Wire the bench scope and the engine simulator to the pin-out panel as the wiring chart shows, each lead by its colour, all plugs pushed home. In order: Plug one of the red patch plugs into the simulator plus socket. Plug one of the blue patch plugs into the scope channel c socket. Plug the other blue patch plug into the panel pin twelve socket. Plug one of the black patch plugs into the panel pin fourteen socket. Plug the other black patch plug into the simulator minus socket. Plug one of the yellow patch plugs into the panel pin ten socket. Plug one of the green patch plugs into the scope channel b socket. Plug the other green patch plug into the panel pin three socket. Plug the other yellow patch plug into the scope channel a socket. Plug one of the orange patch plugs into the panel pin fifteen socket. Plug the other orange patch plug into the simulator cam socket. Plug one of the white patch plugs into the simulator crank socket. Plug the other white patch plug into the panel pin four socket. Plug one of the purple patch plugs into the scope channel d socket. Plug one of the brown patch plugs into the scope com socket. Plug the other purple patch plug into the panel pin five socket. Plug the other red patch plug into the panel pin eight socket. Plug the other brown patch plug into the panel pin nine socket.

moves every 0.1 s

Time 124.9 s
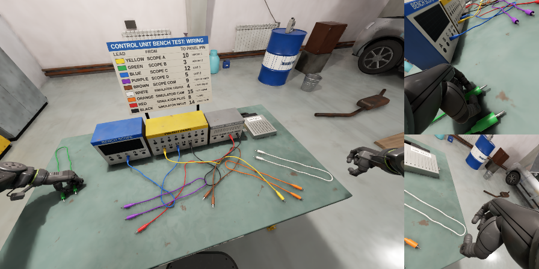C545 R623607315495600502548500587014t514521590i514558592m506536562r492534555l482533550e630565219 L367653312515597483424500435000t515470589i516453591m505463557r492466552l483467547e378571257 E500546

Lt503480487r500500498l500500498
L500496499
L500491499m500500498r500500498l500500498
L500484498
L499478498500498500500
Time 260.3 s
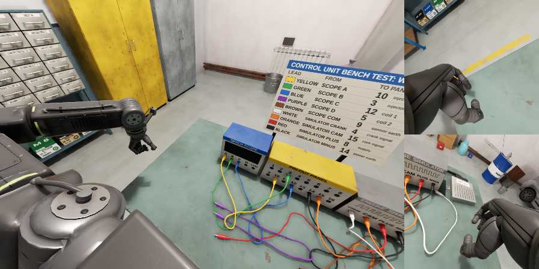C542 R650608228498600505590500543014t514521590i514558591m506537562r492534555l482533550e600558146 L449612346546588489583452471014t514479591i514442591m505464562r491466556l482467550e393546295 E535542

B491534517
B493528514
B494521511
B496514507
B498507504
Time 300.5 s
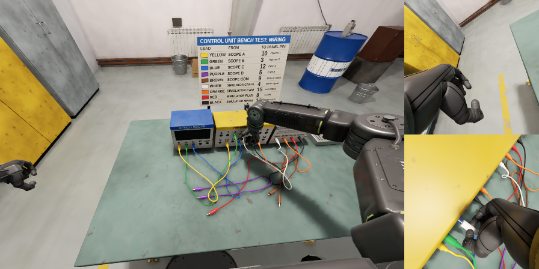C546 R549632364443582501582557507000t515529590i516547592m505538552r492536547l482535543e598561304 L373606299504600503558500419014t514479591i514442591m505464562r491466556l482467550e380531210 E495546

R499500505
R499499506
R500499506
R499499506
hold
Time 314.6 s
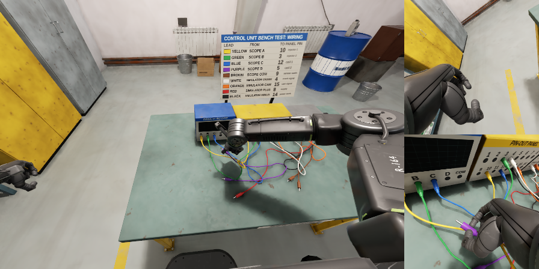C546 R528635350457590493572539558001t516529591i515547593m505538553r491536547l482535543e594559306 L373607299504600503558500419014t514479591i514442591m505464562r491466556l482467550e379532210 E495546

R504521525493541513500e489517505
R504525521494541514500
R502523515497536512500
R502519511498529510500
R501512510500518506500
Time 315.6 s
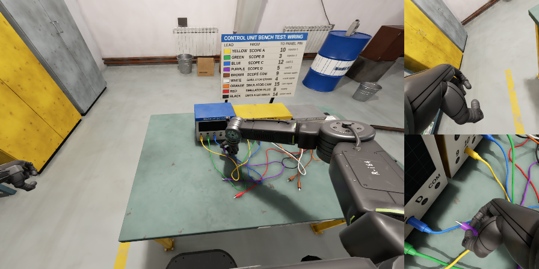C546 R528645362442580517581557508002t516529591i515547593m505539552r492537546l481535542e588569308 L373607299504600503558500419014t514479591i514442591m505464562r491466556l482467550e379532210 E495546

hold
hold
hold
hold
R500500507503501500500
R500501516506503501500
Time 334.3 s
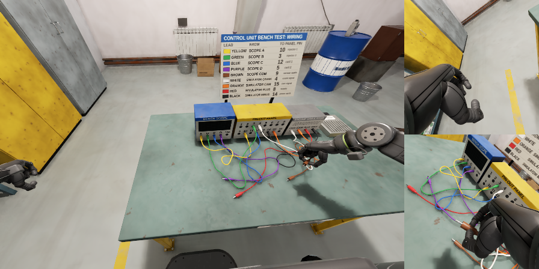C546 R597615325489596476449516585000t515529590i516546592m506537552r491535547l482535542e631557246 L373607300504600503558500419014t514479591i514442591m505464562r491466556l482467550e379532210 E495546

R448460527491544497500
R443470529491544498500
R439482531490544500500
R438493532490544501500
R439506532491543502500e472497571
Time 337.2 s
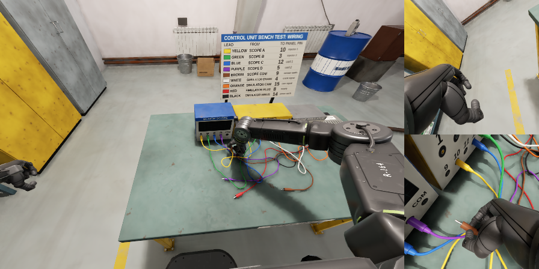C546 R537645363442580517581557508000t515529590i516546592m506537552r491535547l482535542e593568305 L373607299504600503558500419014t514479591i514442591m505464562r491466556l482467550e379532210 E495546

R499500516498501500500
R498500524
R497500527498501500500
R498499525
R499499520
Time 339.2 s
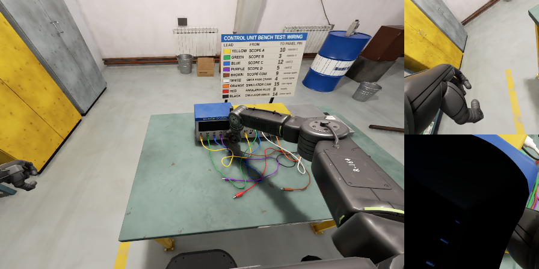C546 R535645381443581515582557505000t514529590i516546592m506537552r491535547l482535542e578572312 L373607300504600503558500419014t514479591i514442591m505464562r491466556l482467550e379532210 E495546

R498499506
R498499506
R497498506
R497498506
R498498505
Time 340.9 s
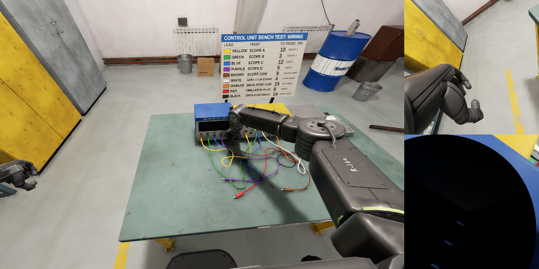C546 R535645382443580515582557505003t512528590i515549592m506537552r491536547l482535542e577572312 L373607299504600503558500419014t514479591i514442591m505464562r491466556l482467550e379532210 E495546

R504495496t501498500i500501500
R508489493500498500500t501497500i500502500
R512481485499493498500t500492502i499510499m500499504r500500502l500499503
R514474476497487495500t501494501i499509499m500499505r500499503e526479492
R515466463495481493500t501497500i499506499m500500505r500498506l501498505e531469490
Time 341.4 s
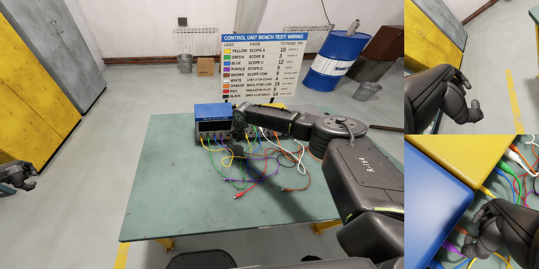C546 R539639376444583509583554513014t513520591i514557592m506536556r491535549l481534545e584568310 L373607299504600503558500419014t514479591i514442591m505464562r491466556l482467550e379532209 E495546

R515461454494478491500m500500505l500499502e531456489
R513464453494479492500t501501500m500500505r500500503l501498503e525454489 Le500501502
R510471459494482493500r500500502e516458491
R506483474495488496500r500500502
Rl500500501
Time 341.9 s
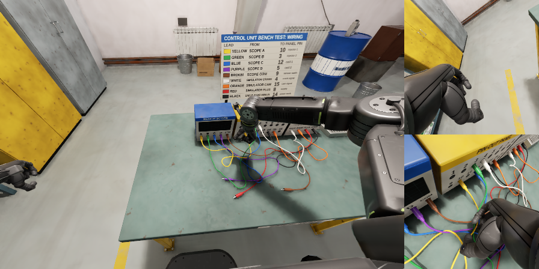C546 R543626359454588490582547531014t514521590i514558591m506536562r492534554l482532549e594551306 L373607299504600503558500419014t514479591i514442591m505464562r491466556l482467550e379531210 E495546

R501498496r500500501
R501499499r500500501
Rl500501501
R501497499
R501484499e500491499
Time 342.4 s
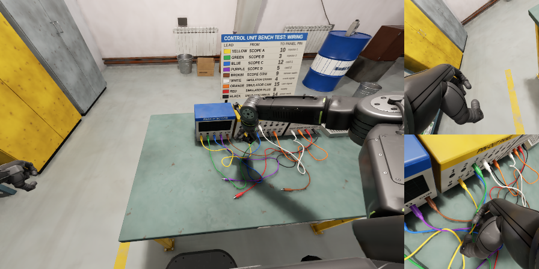C546 R543626359454588488582548531014t514521590i514558591m506536562r492534556l482533550e594550306 L373607299504600503558500419014t514479591i514442591m505464562r491466556l482467550e379531210 E495546

R501470499e499478498
R501461499e499471496
R500461499e497470496
R501473499e497479497
R501486499e497488499
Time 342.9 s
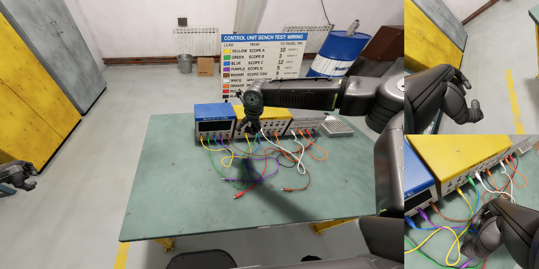C546 R543611359454588488582547531014t514521590i514558591m506536562r492534556l482533550e595539304 L373607299504600503558500419014t514479591i514442591m505464562r491466556l482467550e380531210 E495546

hold
hold
hold
B500499500
B502493500
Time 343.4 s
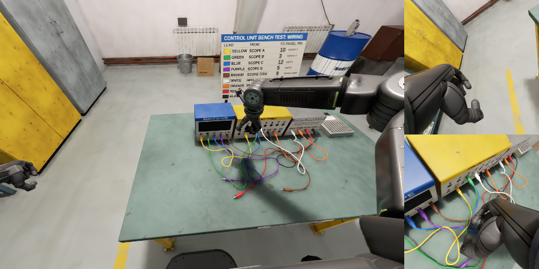C546 R544611359454588488582547531014t514521590i514558591m506537562r492534556l482533550e594538304 L373607299504600503558500419014t514479591i514442591m505464562r491466556l482467550e380531210 E495546

B505481500
R503501500500500500500 B509467500
B513455499
B515446499
B516442499
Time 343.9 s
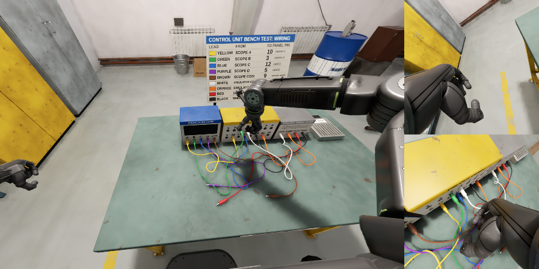C546 R544611359454588488582547531014t514521590i514558591m506536562r492534556l482533550e591538302 L373607300504600503558500419014t514479591i514442591m505464562r491466556l482467550e376532209 E495546

B516441499
B515445499
B513452499
B510462499
B507474500
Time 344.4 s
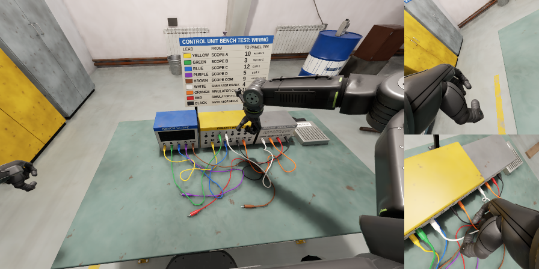C546 R543611359454588488582548531014t514521590i514558591m506536562r492534556l482533550e591538303 L372607299504600503558500419014t514479591i514442591m505464562r491466556l482467550e377531209 E495546

B503488500
hold
hold
hold
hold
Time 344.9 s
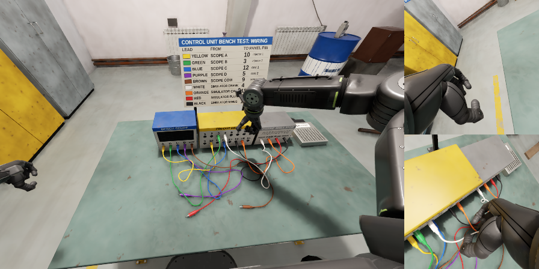C546 R544611359454588488583547531014t514521590i514558591m506536562r492534556l482533550e595538304 L373607299504600503558500419014t514479591i514442591m505464562r491466556l482467550e380531210 E495546

hold
R493495492501493498500i500499500
R479490482503485495500
R463494470505477492500
R453505462507473490500
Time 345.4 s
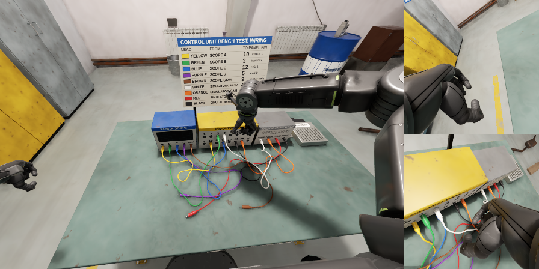C546 R535609352463591484578540548013t514521590i514557591m506537562r492534556l482533550e592536304 L373607299504600503558500419014t514479591i514442591m505464562r491466556l482467550e379531210 E495546

R448517458508470490500e469492514
R447523457508469491500e461496517
R448527457509470492500e457501518
R449531457509470493500e453507518
R451535459510470495500e449513517
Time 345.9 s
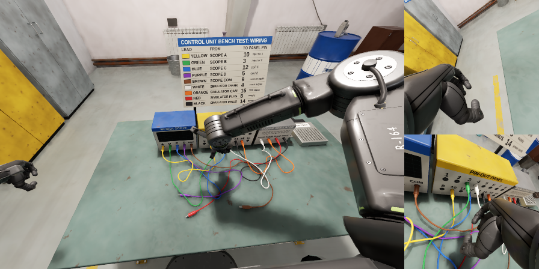C546 R513621333484598485551521584013t514521590i514557591m506536562r492534556l482533550e575535311 L373607299504600503558500419014t514479591i514442591m505464562r491466556l482467550e380531210 E495546

R453538461511470496500
R455543463512470497500
R459546467512470498500
R468544476510474499500
R479538485508479500500e481540504
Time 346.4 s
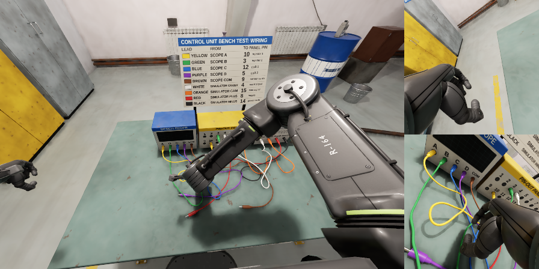C546 R495640320493600497510504599013t514521590i514557591m506537562r492534556l482533550e552547317 L373607299504600503558500419014t514479591i514442591m505464562r491466556l482467550e380531210 E495546

R490524492506487501500e494530502
R498511497503494501500e502516501
R501503500
hold
hold
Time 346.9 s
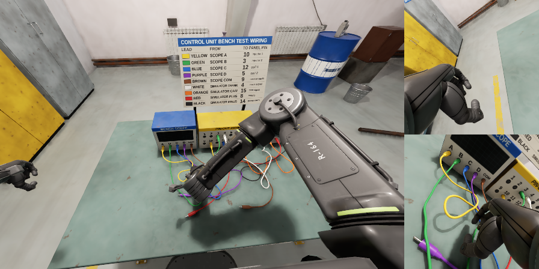C546 R493645319493600500501500600013t514521590i514557591m506537562r492534556l482533550e551554317 L373607299504600503558500419014t514479591i514442591m505464562r491466556l482467550e380531210 E495546

hold
hold
hold
R502499500
hold
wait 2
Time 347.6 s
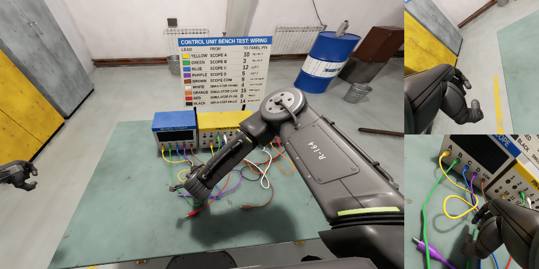C546 R493645319493600500502500600013t514521590i514557591m506537562r492534556l482533550e551554317 L373607299504600503558500419014t514479591i514442591m505464562r491466556l482467550e380531210 E495546

R500503485500501500500t500501500i500499500
R499506472500503500500t501505498i501495498m500500499r500500499l501500499
R498510465500503500500t500502500i500498500m499500500r500500499l501500500e480516498
R498513470500503500500t500500501i500501501r501500500e476513497
R499516481t500498501m500500501r500500501e480511497
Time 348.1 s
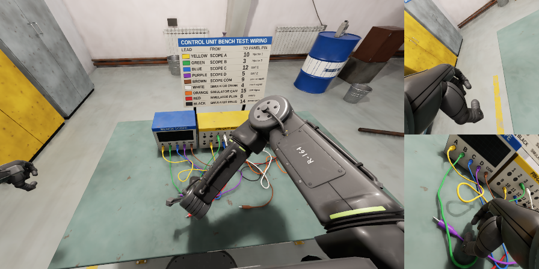C546 R492649308493600500505500600010t514523591i515555591m505536562r492534555l483533550e545559317 L373607299504600503558500419014t514479591i514442591m505464562r491466556l482467550e380531210 E495546

R500516490e488510498
R501513497
R501510499
R498506500
R495503499
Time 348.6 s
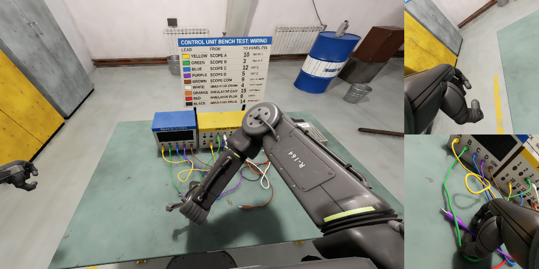C546 R492654307493600500506500600012t514522591i515556592m505536562r492534556l483533550e542563316 L373607299504600503558500419014t514479591i514442591m505464562r491466556l482467550e380532210 E495546

R492501499
R490500500e497506499
R488499501
R488499501
R489499500
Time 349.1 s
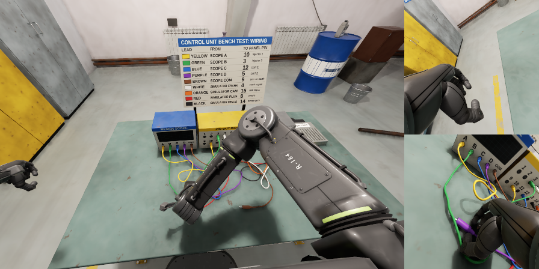C546 R487654307493600500506501600012t514522591i515556592m505536562r492534556l483533550e540565315 L373607299504600503558500419014t514479591i514442591m505464562r491466556l482467550e380532210 E495546

R491500500
hold
R499501499
hold
R502501499
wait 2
R501500499t500505500i500495500
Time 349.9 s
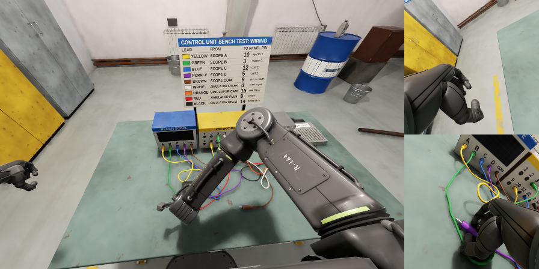C546 R485655307493600500506500600012t515522590i515556591m505536562r492534556l483533550e539566315 L373607299504600503558500419014t514479591i514442591m505464562r491466556l482467550e380532210 E495546

R501499499
hold
R501499500i501495500
R501499500i501495500
Rt500502500i501495500
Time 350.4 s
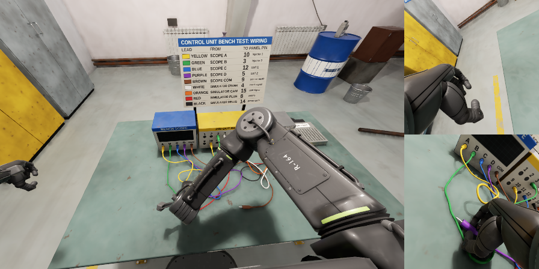C546 R485654307493600500506501600004t515527591i516549592m505536562r492534556l483533550e539566315 L373607299504600503558500419014t514479591i514442591m505464562r491466556l482467550e380532210 E495546

R501498499t500502498i500496498r500500499
R501497499t501512493i502488492m500500498r500500498l500500498
R501497499t503520487i504482486m500500497r500500497
Rt503522486i504481485l500500498
Ri504480485m500500497r500500498l500500498
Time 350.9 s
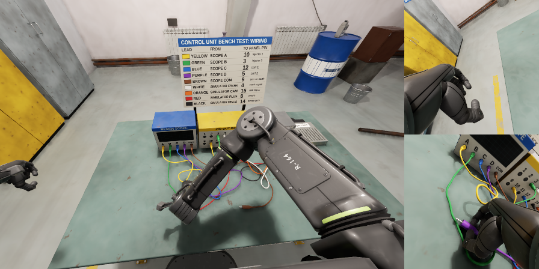C546 R485654307493600500506500600000t514529589i516547591m505537559r492534553l482533548e539565315 L373607299504600503558500419014t514479591i514442591m505464562r491466556l482467550e380532210 E495546

Rt503521488r500500498
Rm500500497r500500498l501500498
Rr500500498
hold
Ri505480484m500500498r500500498l500500498
R500499499
hold
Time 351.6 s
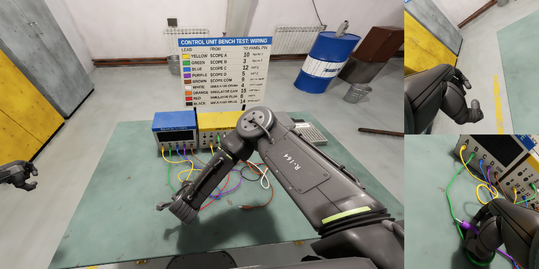C546 R485654307493600500506501600000t514530589i515547591m506537555r492533549l482533544e539565315 L373607299504600503558500419014t514479591i514442591m505464562r491466556l482467550e380532210 E495546

Rm500501498r500501498l500501499
hold
hold
R501496499e497495500
R501491498e496491500
R501484497e496482501
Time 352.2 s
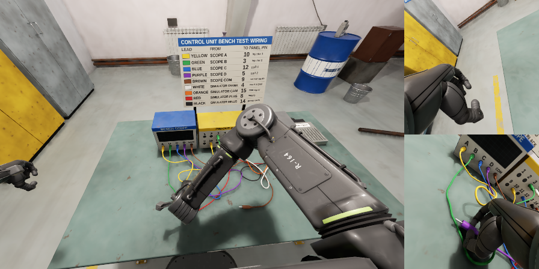C546 R485652307493600500505500600000t514530589i515547591m506538553r492534548l482534544e538564315 L373607299504600503558500419014t514479591i514442591m505464562r491466556l482467550e380531210 E495546

R501477497i505479483r499501499l500501499e496475501
R501470497e497470500 Le499502501
R501466498e500468500
R501475499e501476500
R501487499e499488499
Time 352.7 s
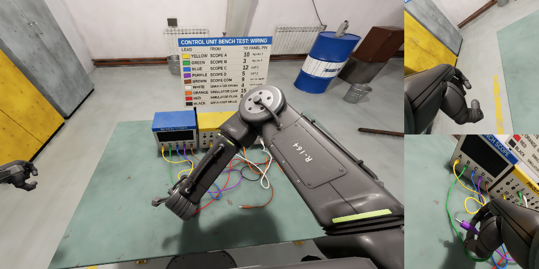C546 R485640306492600500506500600000t514530589i516547591m506538553r491535547l482535543e538552315 L373607299504600503558500419014t514479591i514442591m505464562r491466556l482467550e380532210 E495546

Re500498500
hold
hold
R507486503497509500500e505486500
R515472508493518501500e511466498
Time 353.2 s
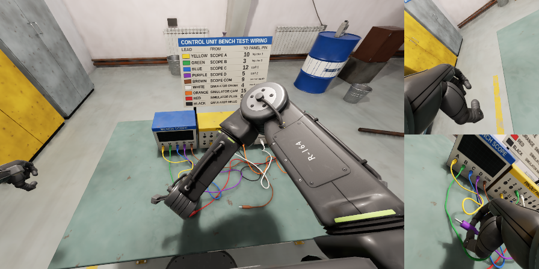C546 R486637307493600498511502599000t514530589i516547591m506538553r491535547l482535543e538550315 L373607299504600503558500419014t514479591i514442591m505464562r491466556l482467550e380532210 E495546

R530460517489527502500e526449496
R543458525486532504500e548450495
R555462531485535506500e566459493
R561468535486536508500e576473490
R564475538487537509500e577485486
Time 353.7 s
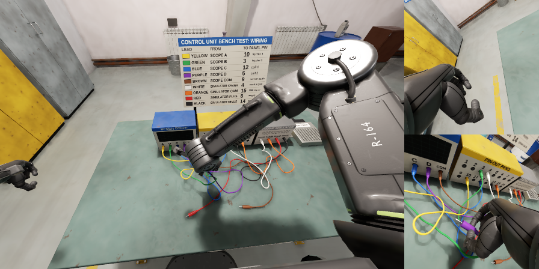C546 R506621319480597485556524580000t513530589i516547591m506538553r491535547l482535543e560531313 L373607299504600503558500419014t514479591i514442591m505464562r491466556l482467550e380532210 E495546

R565482539488537510500e575496482
R565491540489536511500e569507480
R564501541490536512500e563515479
R559514542492536513500e554527482
R553527540494535514500e543538486
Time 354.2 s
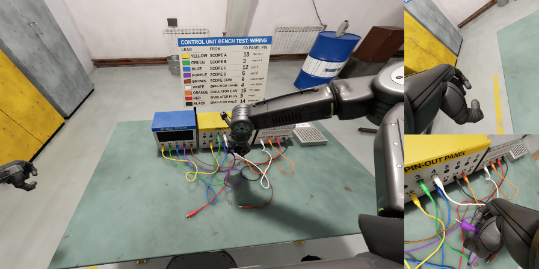C546 R532620338454588488581548533000t513530589i516547591m506538553r491535547l482535543e590535305 L373607299504600503558500419014t514479591i514442591m505464562r491466556l482467550e379532210 E495546

R538535532497531512500e527541493
R523536523499525510500e516541497
R509525517500516506500
R502513513
R499504509
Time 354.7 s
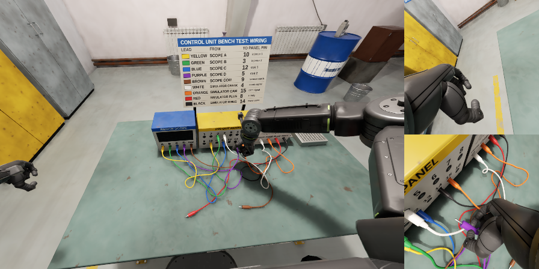C546 R539632349442581500581558508000t513530589i516547591m506538553r491535547l482535543e598549303 L373607299504600503558500419014t514479591i514442591m505464562r491466556l482467550e379532210 E495546

hold
hold
hold
hold
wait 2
R499500507498502500500
